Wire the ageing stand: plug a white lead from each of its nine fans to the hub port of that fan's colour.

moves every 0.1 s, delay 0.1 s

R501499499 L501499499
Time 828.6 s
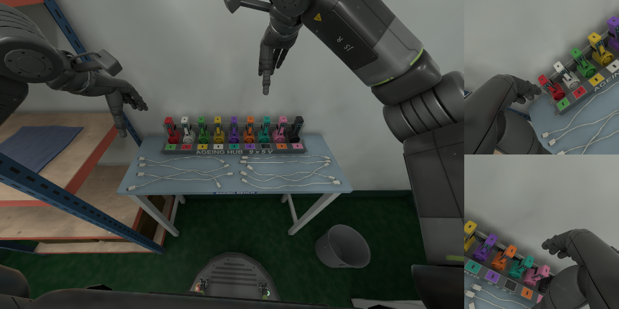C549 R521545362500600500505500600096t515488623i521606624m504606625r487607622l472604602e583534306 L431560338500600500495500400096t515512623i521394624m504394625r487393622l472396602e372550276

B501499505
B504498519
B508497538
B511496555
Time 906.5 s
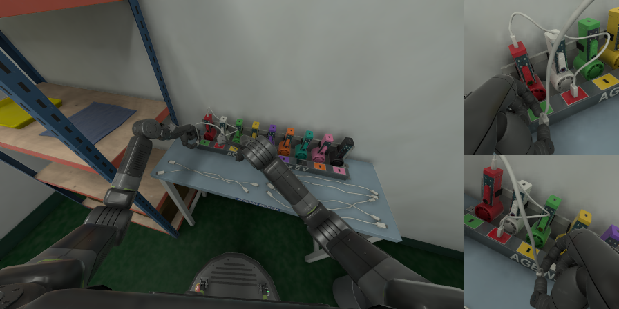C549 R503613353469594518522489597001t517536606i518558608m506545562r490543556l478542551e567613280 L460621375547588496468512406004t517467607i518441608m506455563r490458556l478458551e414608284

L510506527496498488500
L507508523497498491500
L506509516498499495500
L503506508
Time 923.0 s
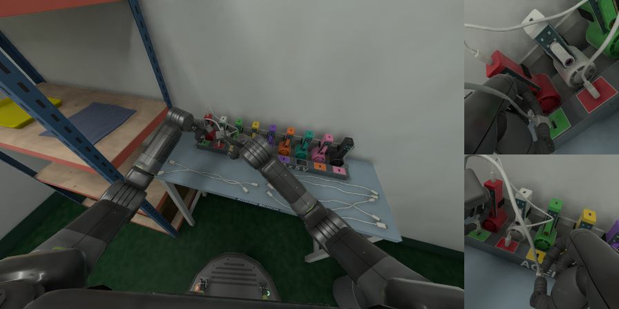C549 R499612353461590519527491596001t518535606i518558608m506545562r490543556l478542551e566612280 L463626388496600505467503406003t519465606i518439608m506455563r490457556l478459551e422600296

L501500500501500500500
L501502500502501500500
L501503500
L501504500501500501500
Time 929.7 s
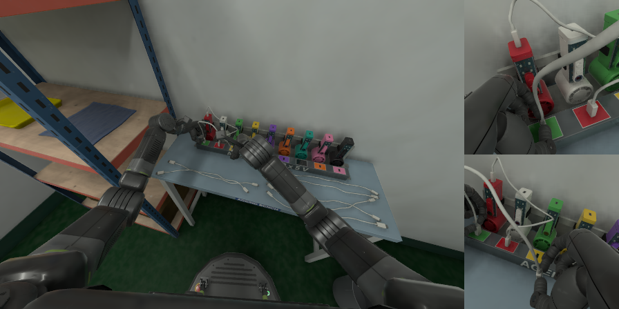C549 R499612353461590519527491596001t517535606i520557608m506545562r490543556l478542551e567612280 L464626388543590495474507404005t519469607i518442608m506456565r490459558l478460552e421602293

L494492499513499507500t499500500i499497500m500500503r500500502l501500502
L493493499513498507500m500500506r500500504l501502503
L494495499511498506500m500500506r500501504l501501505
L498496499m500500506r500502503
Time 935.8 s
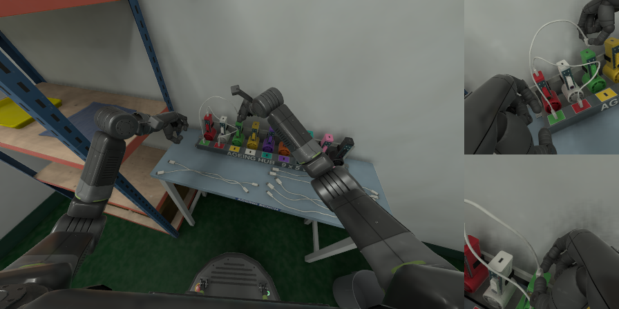C549 R505598392457588518516488598001t518536606i518558608m506545562r490543556l478542551e568588301 L454594359535593515474525407013t518472606i518434608m507457575r490460566l479461560e400604277

R502502501t501514492i503486492m500501500
Rt501510495i502490495m500501499r500501499
Rt501508496i502492496
hold
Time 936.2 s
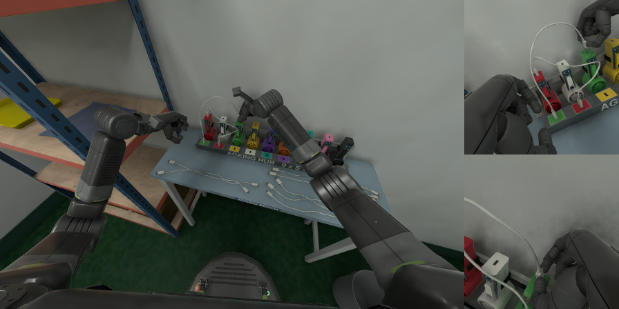C549 R506600394457588518515487598001t518535606i518558608m506545562r490543556l478542551e567588301 L454594359535593515474525407013t518472606i518434608m507457575r490460566l479461560e400604277

Rm500500501r499500500
hold
hold
R500500498503506502500
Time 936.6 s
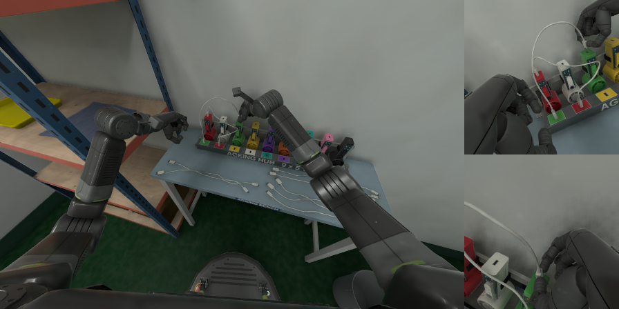C549 R506600394457588518516487598001t518535606i520557608m506546562r490543555l478542551e567588301 L454594359535593515474525407013t518472606i518434608m507457575r490460566l479461560e400604277

R500501497506512504500
R500503497508513504500
R500502498507510503500
R500502498504506502500
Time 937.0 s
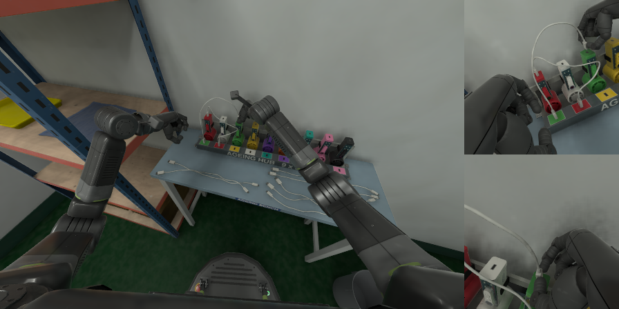C549 R506601394457585531529481594001t518535606i520557608m506546563r489543555l478542551e566594297 L454594359535593515474525407013t518472606i518434608m507457575r490460566l479461560e400604277

R501500499
hold
hold
hold
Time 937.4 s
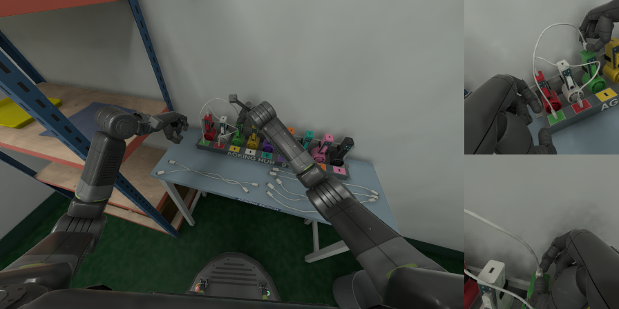C549 R506601394457583534533479592001t518535606i520557608m506546563r489543555l478542551e566595297 L454594359535593515474525407013t518472606i518434608m507457575r490460566l479461560e400604277

R501499500500500499500
R502500500
R502502500
R502503499
R500502498
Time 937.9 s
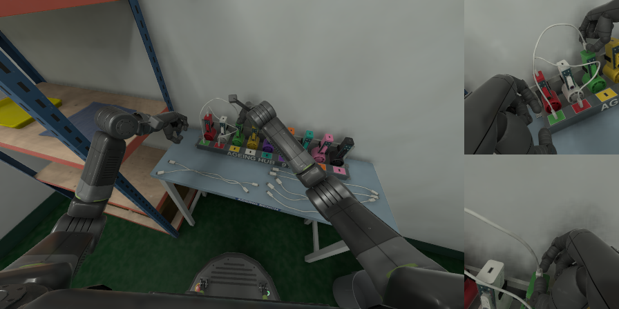C549 R506602394458584534533479592001t518535606i520557608m506546563r489543555l478542551e566595297 L454594359535593515474525407013t518472606i518434608m507457575r490460566l479461560e400604277

R499501497
R499500496
R500501496498500500500
R502503499492500502500t501510495i501490494
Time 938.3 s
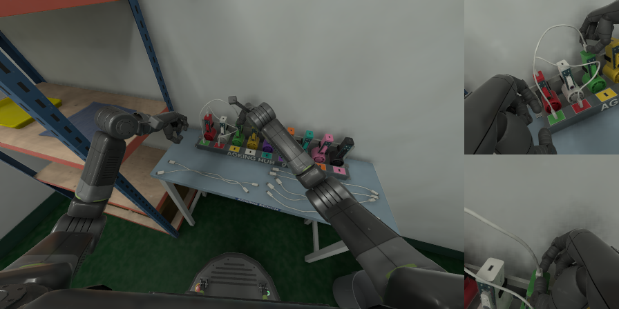C549 R506602394458584535533479592001t518536606i520558608m506546563r489543555l478542551e565596296 L454594359535593515474525407013t518472606i518434608m507457575r490460566l479461560e400604277

R504505502486500504500t501511494i501488492
R504507502487500504500t502513493i502486491
R504510501492500502500t502515492i503484490
Rt502517491i504483490
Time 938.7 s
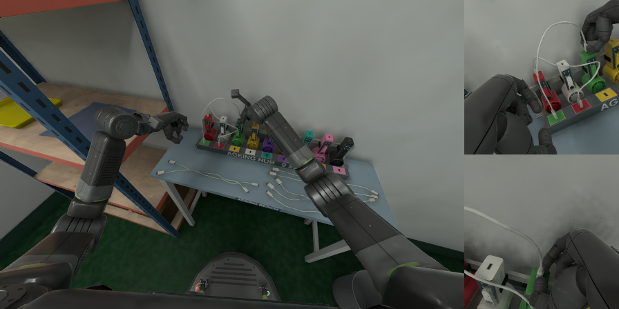C549 R507603395454586523533492594001t518536606i518558608m506546563r489543555l478542551e564592299 L454594359535593515474525407013t518472606i518434608m507457575r490460566l479461560e400604277

Rt501518490i504483489
hold
hold
hold
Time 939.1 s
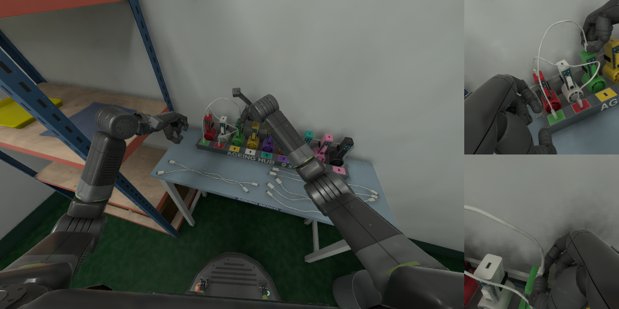C549 R507604395453586522533494594001t519536606i518558607m506546563r489543555l478542551e564592300 L454594360535593515474525407013t518472606i518434608m507457575r490460566l479461560e400605277

R502508499498501500500
hold
R502507499t500515492i503485491
R501504499499500499500t500507497i501493497
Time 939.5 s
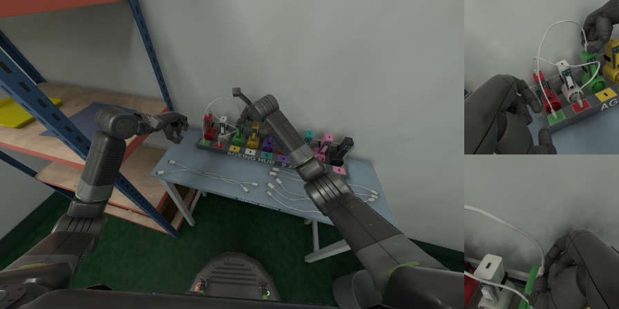C549 R507604395453586521534495594001t519536606i518558607m506546563r489543555l478542551e564592300 L454594360535593515474525407013t518472606i518434608m507457575r490460566l479461560e400604277

R501500499500500499500t500499500i500500501
Ri499501500
R501500498t501497501i500502500
R501500498i500503500
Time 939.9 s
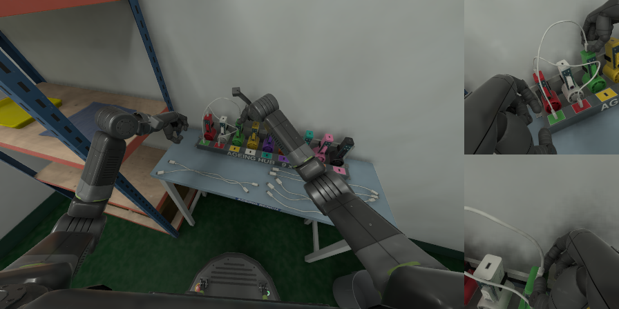C549 R507603394454586521534495594002t519535606i518558608m506546563r489543555l478542551e564592299 L454594359535593515474525407013t518472606i518434608m507457575r490460566l479461560e400604277

Rt500498501
R500495500499498500500t500500499
R499489500497496499500t499500500i500501500m500499505r500499502l500499501
R499485500496495498500t499500500m500499506r500498506l501498506
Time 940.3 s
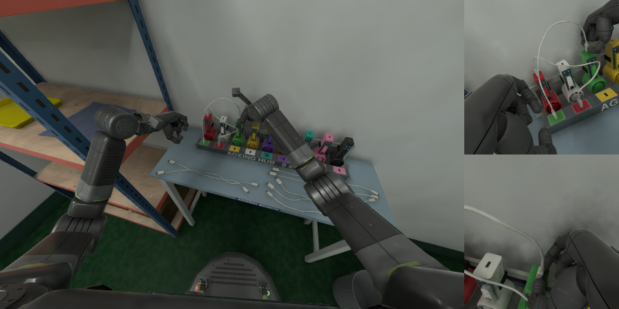C549 R507604394454586520533495594006t519533606i518561608m506546563r489543555l478542551e564591299 L454594359535593515474525407013t518472606i518434608m507457575r490460566l479461560e400604277

R499486499496496498500m500500506r500498505l500499504
R500490499497497499500t499499500m500500506r500498507l500499503
Rm500499505l501498503
R501498499m500499504r500499505l501498503
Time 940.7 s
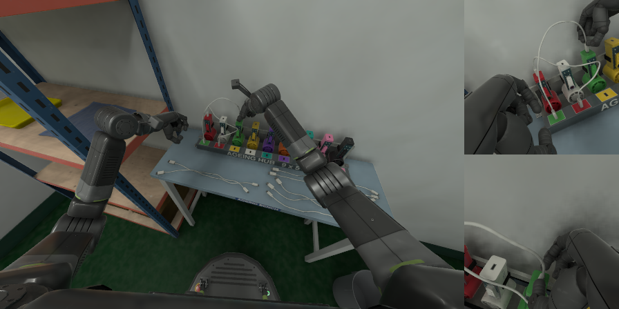C549 R506599394455588513527500596006t518532606i518562608m506545570r490541561l478540555e563587302 L454594359535593515474525407013t518472606i518434608m507457575r490460566l479461560e400604277

Rt500502500i500498500m500499503l501500504
Rt500505500i500495500
hold
hold
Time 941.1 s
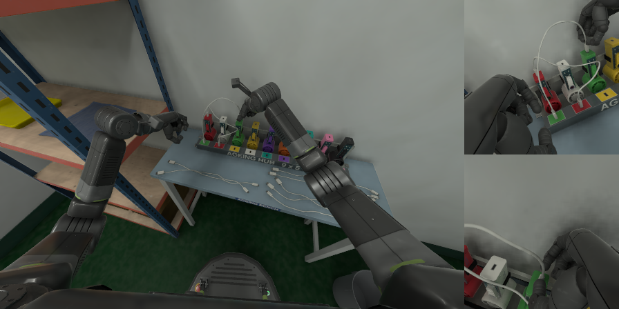C549 R506599394455588513527500596003t518533606i518560608m506543574r490540566l479539559e563586303 L454594359535593515474525407013t518472606i518434608m507457575r490460566l479461560e400604277

Rt500501499i501498499m500500499r500500499
Rt500497500i500499500m500501500r501500500
Rt500498500
Rt500503498i500496498m500500499r500501499l500500499
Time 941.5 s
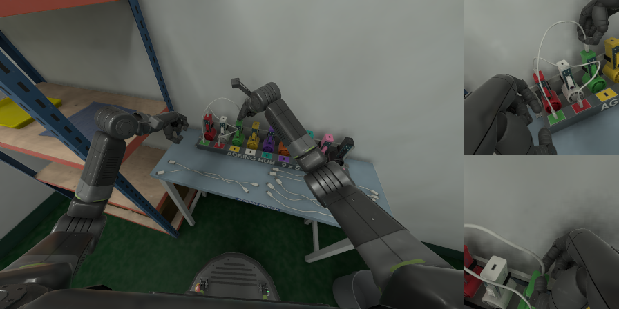C549 R506599394455588513527500596000t518535606i519556608m507544574r490540566l479539560e562586303 L454594359535593515474525407013t518472606i518434608m507457575r490460566l479461560e400604277

Rt500502500i500501500m499500500r499500500l500499500
R501501499t500503499i501497499m500500499r500500499l500500499
R500503499t500500501i500502501m500500501r500500501l500500501e502499500
R500506499
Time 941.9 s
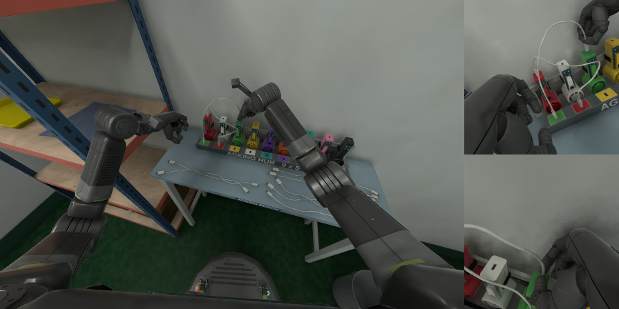C549 R506599394455588513527500596000t518537605i519555607m506544573r490540565l478539559e563586303 L454594359535593515474525407013t518472606i518434608m507457575r490460566l479461560e400604277

R500508499t499500501i499502501
R500510499t499499502
R501512499i499502502
R501513500t500499501i500501501l501500499
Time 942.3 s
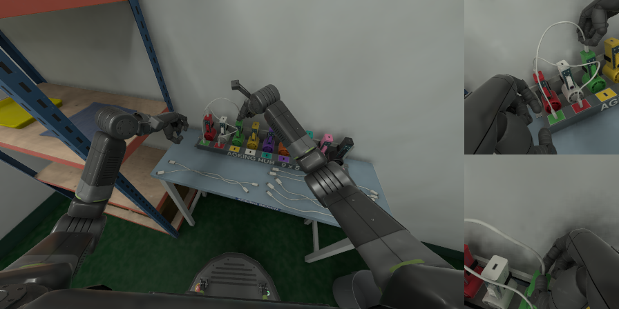C549 R506600395455588514527499596000t518538605i519556606m506544574r490540566l478539560e563586303 L454594360535593515474525407013t518472606i518434608m507457575r490460566l479461560e400605277

Rt500501500i500498500m500500498r500500498l501500498
R501511499t500503499i500496499m500500497r500500497l501500497
Ri500496499r500500498l501500498
R502505498t499502500i500498500r500500499
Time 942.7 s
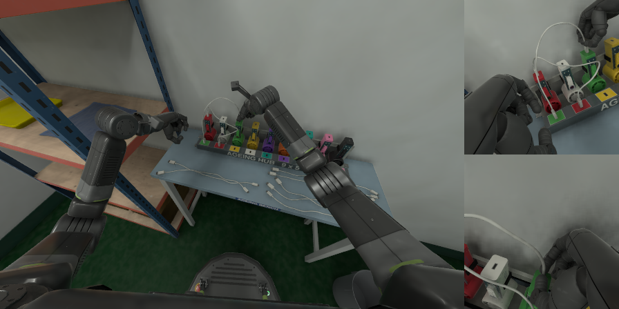C549 R506601395455588514527499596000t519538604i519556606m507544572r490540564l479539558e563587303 L454594360535593515474525407013t518472606i518434608m507457575r490460566l479461560e400605277

R502498498t499499501i500501501m500500501r500500501l500500501
R505494498497500495500t499493504i499506502m500500502r500500502l500500502
R509490497496500489500t499492504i499507502
R511488496496500485500t499492502i499506501m500500502
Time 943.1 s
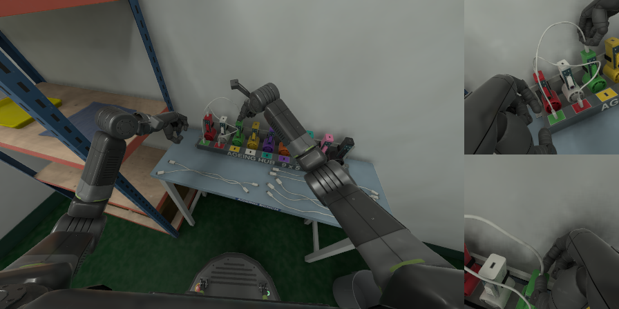C549 R507600394459590511527500596001t518535606i518559607m507544573r490540565l479539559e563585303 L454594359535593515474525407013t518472606i518434608m507457575r490460566l479461560e400604277

R510489495496500485500t500497499
R507493497497500490500
R504496499499500495500
hold
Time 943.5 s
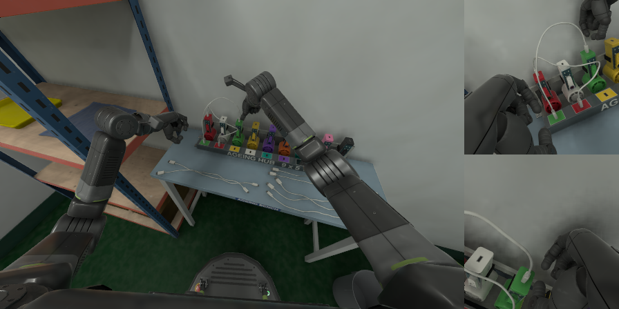C549 R511597393475597507527500596008t517530606i518563608m507544574r490540566l479539559e561579306 L454594359535593515474525407013t518472606i518434608m507457575r490460566l479461560e400604277

hold
hold
R497495480t500497500i500504500 L495499478
R493492461 L490499462
R492489449 L491499466
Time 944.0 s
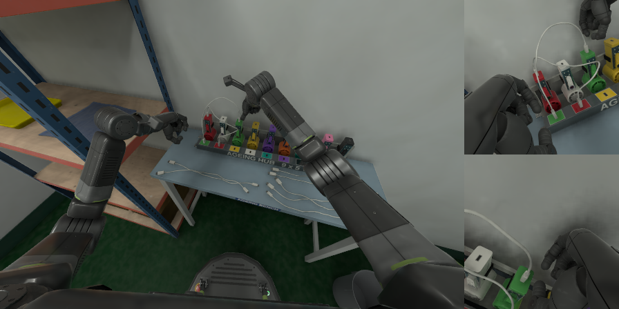C549 R510596391476597507527500596008t518530606i518564608m507544574r490540566l479539559e562579305 L453594357535593515474525407013t518472606i518434608m507457575r490460566l479461560e399605275

R493487449e518509494 L497498485
R495487450e525496498
R497489450e525492499
R496488449e516497498
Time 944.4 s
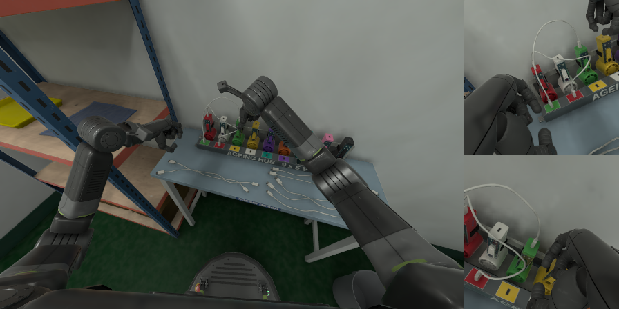C549 R507591372476597508527499596012t518528606i518567608m507544574r490540566l479539559e569583304 L451594349535593515474525407013t518473606i518434608m507457575r490460566l479461560e396606269

R494490448e506503497
R491493449e500505497
R490496453e502498500
R493499469e503495502
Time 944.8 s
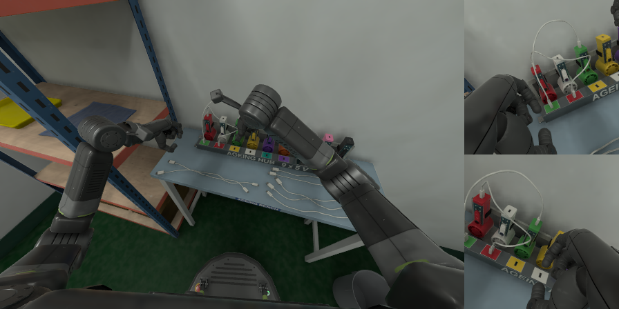C549 R504588349475597508527499596012t518528606i518567608m507544574r490540566l479539559e573584302 L451594349535593515474525407013t518473606i518434608m507457575r490460566l479461560e395606269

hold
hold
hold
hold
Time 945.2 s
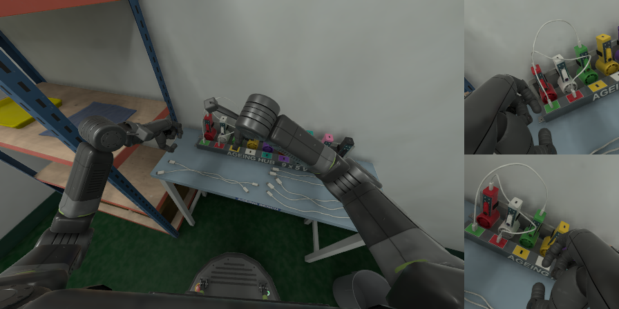C549 R503588344476597507527500596012t518528606i518567608m507544574r490540566l479539559e574583303 L451594349535593515474525407013t518473606i518434608m507457575r490460566l479461560e395606269

B500499495
B500496481
B500491462
R503499499 B499488448
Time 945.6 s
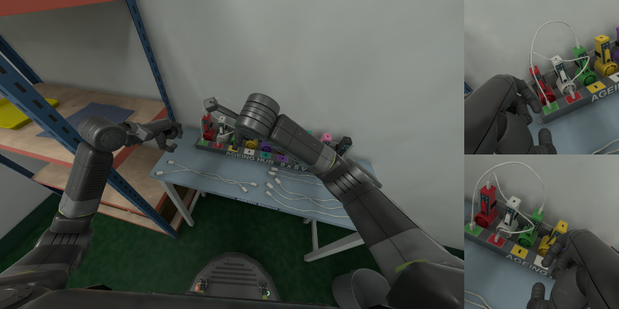C549 R503588344476597507527500596012t518528606i518567608m507544574r490540566l479539559e575583303 L451594349535592515474525407013t518473606i518434608m507457575r490460566l479461560e396606269

L504498499 B499487444
B499489452
B500493468
hold
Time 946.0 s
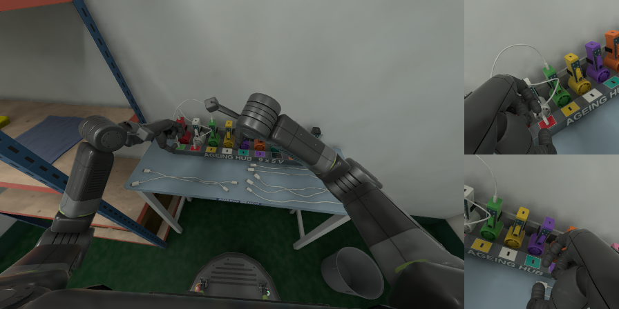C549 R502588344475597507527500596012t518528606i518567608m507544574r490540566l479539559e574583302 L451594349535593515474525407013t518473606i518434608m507457575r490460566l479461560e395606269

hold
hold
hold
hold
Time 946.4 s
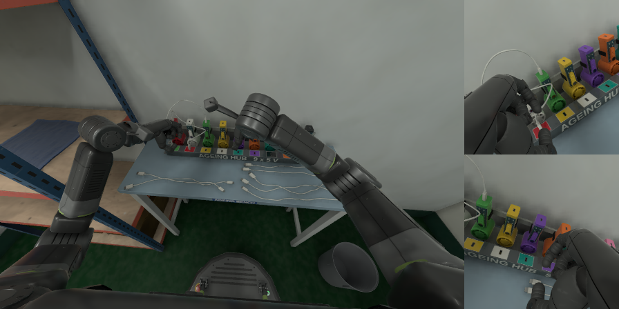C549 R503588344476597507527500596012t518528606i518567608m507544574r490540566l479539559e574583303 L451594349535593515474525407013t518473606i518434608m507457575r490460566l479461560e396606269

hold
hold
hold
R496518492500502499500t500502500i500498500e503500499 L482510493498494504500t500498500i500502500
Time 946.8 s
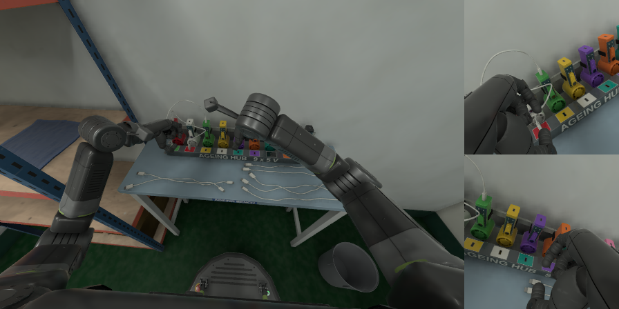C549 R503588344476597507527500596012t518528606i518567608m507544574r490540566l479539559e574583303 L451594349535593515474525407013t518473606i518434608m507457575r490460566l479461560e395606269

R491537486499505497500i500498499e500507497 L464520487495488507500i500502499
R488549482498507496500t501507498i501493497m500500498r500500498l500500499e494514494 L454526484494485509500t500494498i501506497m500500498r500500499l500500498
R487548482499507496500t500502500i500499500m499500500r500500501l500500501e491512496 L454525484494485509500t499500500i500501500m500499500r500500501l501500500
R488547483499506497500t500505498i500495498m500500498r500500499l500500499e493505499 L455526485494485509500t500497499i501504499m500500498r500500499l500500499
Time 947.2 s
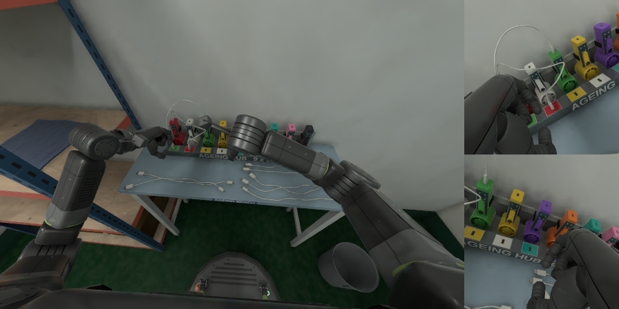C549 R500600340479598507532500595009t518530606i518564607m507544574r490540566l479539559e573585302 L439601345526596514485518403009t518470606i518436607m507457574r490460565l479461559e390605261

R489545483499506497500t499498501i499500502m500500501r500500501l500500501e493497504 L455526485494484510500t500501501i500499501m500500501r500500501l500500501
R489544483498506497500t500500499i500497500l500500499e489498504 L455526486494484510500t500499500i500502500
R489543483499505497500t500505498i501493498m500500498r500500498l500500498e484508499 L456525486494485510500t500501501i499498501
R488540483499504497500t500499501i500501500m500500501r500500501l500500501e482517494 L455526485494485509500
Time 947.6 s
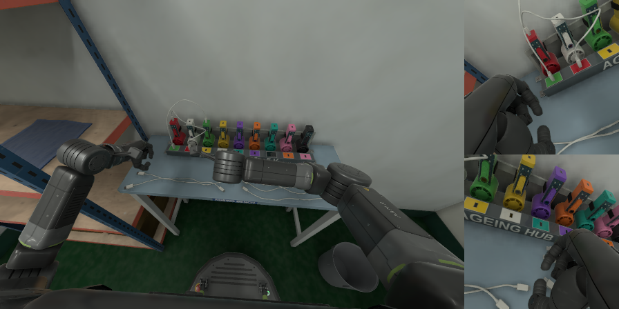C549 R495619333484599507541500591005t518532606i518562607m506543574r490540566l479539559e570586302 L420612339511599510504509401007t517469606i518438607m507457574r491460566l479461559e385604249

R488533483499503498500r500500501l500500501e483518492 L456526485494485509500
R492520489 L458526486494486509500
R498507495 L461526488495487508500
L465527489496489507500
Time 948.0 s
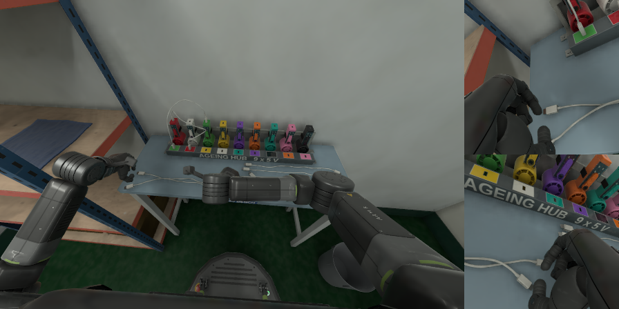C549 R491633327488599506545500590006t517532606i518562607m506543574r490540566l478539560e564592300 L401623333498600502524503403008t517469606i518437608m507457574r491460566l479461559e384603240

L472526491496491506500
L483516494
L494505498
hold
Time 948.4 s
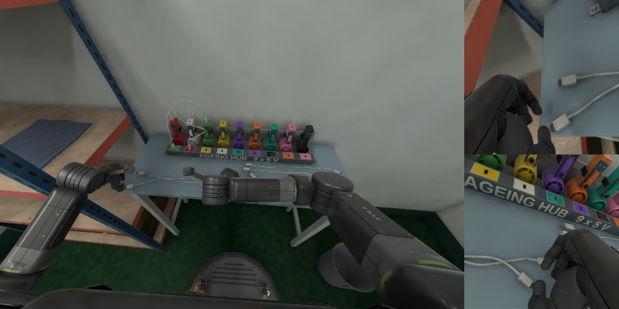C549 R491633327488599506544500590007t517531606i518563607m506543575r490540566l478539560e564592300 L389633330491599496536500407008t517469606i518436608m507457574r491460566l479461559e384604234

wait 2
L501499500
L501499501
R501500501
hold
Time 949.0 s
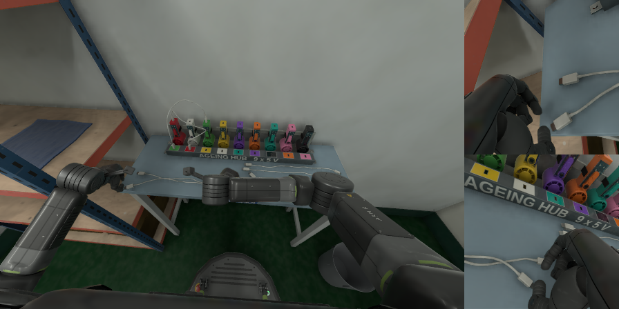C549 R491633327488599506544500590007t517531606i518563607m506543575r490540566l478539560e564592300 L389633330490599496536500407008t517469606i518436608m507457574r490460566l479461559e384604234

hold
hold
R495510501 L507510501500499500500
R491521502 L512521503
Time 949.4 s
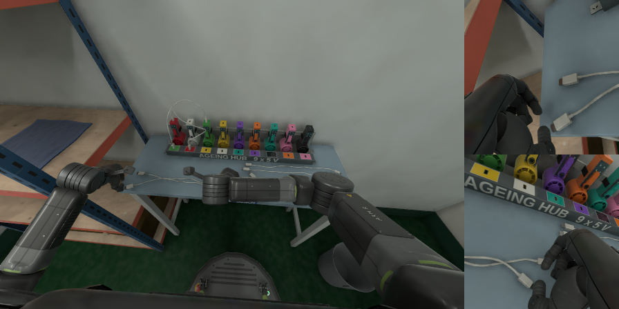C549 R491633327488599506544500590007t517531606i518563607m506543575r490540566l478539560e564592300 L389633330490599496536500407008t517469606i518436608m507457574r491460566l479461559e384604235

R492524502 L511525502
R497518502 L505518501
R500510500 L502510500
R501504499 L501503500
